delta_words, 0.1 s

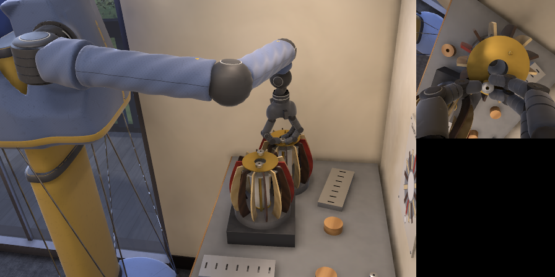R 196 856 1386, 1 100 0, 97 0 22, 11, tips 0 -17 157, 15 15 159, -15 17 160. Base. Camera 1071, -5 51 86, 100 10 0

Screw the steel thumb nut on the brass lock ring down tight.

R right 0 tipaway 0 close 11t500510494i500492496m500488494 B500500500
